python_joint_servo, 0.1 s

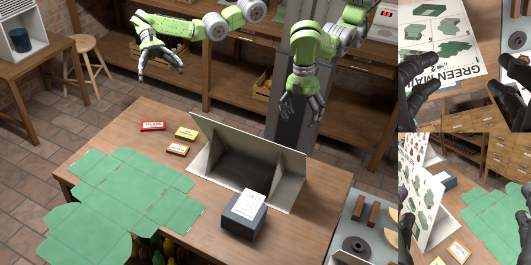R joints 37 6 53 51 113 -121 60, 604 -294 355, 54 77 -34, 82 -58 0, 126, tips 18 -74 147, 18 74 147, -18 74 147, -18 -74 147. L joints -3 -1 92 29 58 -157 -29, 548 211 343, 8 16 -98, 9 98 17, 69, tips 18 47 147, 18 -38 147, -18 -38 147, -18 38 147. Torso joints 828. Base. Camera 1443 448 1071, -61 -42 -67, -56 83 -1
right.servo_j([0.642, 0.113, 0.926, 0.883, 1.978, -2.119, 1.050])
right.gripper.move(0.126)
right.move_thumb(0.018, -0.074, 0.147)
right.move_index(0.018, 0.074, 0.147)
right.move_middle(-0.018, 0.074, 0.147)
right.move_ring(-0.018, -0.074, 0.147)
left.servo_j([-0.058, -0.010, 1.612, 0.503, 1.004, -2.746, -0.512])
left.gripper.move(0.069)
left.move_thumb(0.018, 0.047, 0.147)
left.move_index(0.018, -0.038, 0.147)
left.move_middle(-0.018, -0.038, 0.147)
left.move_ring(-0.018, 0.038, 0.147)
torso.move(0.828)
base.move(0.000, 0.000, 0.000)

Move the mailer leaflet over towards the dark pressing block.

right.servo_j([0.643, 0.114, 0.919, 0.888, 1.979, -2.121, 1.051])
left.servo_j([-0.032, 0.114, 1.596, 0.325, 1.077, -2.651, -0.261])
left.gripper.move(0.051)
left.move_thumb(0.018, 0.038, 0.147)
left.move_index(0.018, -0.026, 0.147)
left.move_middle(-0.018, -0.026, 0.147)
left.move_ring(-0.018, 0.026, 0.147)
